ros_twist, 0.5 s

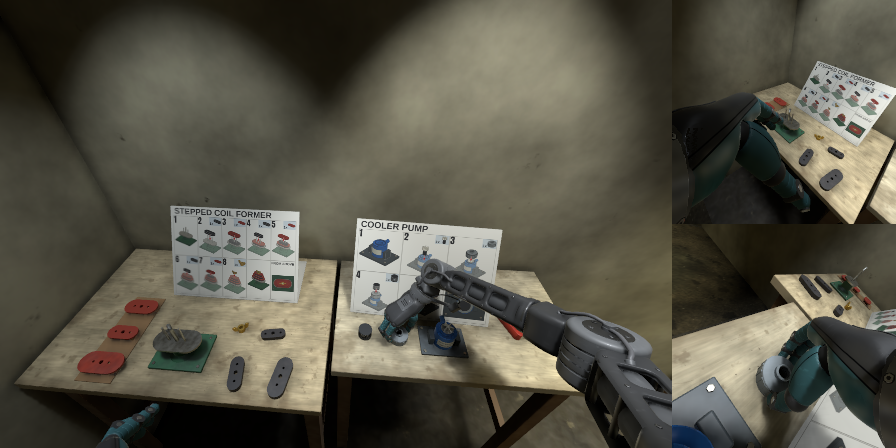R 491 -486 22, 0 0 -100, 31 95 0, 46, tips 15 15 124, 24 77 125, 6 75 125, -10 40 64. L 460 38 330, 26 -57 -78, -93 -36 -4, 96, tips 15 12 123, 21 -106 124, 4 -106 125, -13 -107 122. Base. Camera 228 -53 798, 62 -48 -62, -61 -79 0

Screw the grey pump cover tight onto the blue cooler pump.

right_twist: {linear: {x: -0.002, y: -0.001, z: 0.087}, angular: {x: -0.01, y: 0.01, z: 0.92}}
right_gripper: {position: 0.030}
right_thumb: {thumb_x: 0.002, thumb_y: 0.010, thumb_z: -0.004}
right_index: {index_x: 0.000, index_y: -0.011, index_z: -0.002}
right_middle: {middle_x: -0.002, middle_y: -0.009, middle_z: -0.002}
right_ring: {ring_x: 0.000, ring_y: 0.002, ring_z: -0.009}
left_twist: {linear: {x: 0.000, y: 0.000, z: 0.000}, angular: {x: 0.00, y: 0.00, z: 0.00}}
left_gripper: {position: 0.096}
left_thumb: {thumb_x: 0.000, thumb_y: 0.000, thumb_z: 0.000}
left_index: {index_x: 0.000, index_y: 0.000, index_z: 0.000}
left_middle: {middle_x: 0.000, middle_y: 0.000, middle_z: 0.000}
left_ring: {ring_x: 0.000, ring_y: 0.000, ring_z: 0.000}
cmd_vel: {linear: {x: 0.000, y: 0.000}, angular: {z: 0.000}}
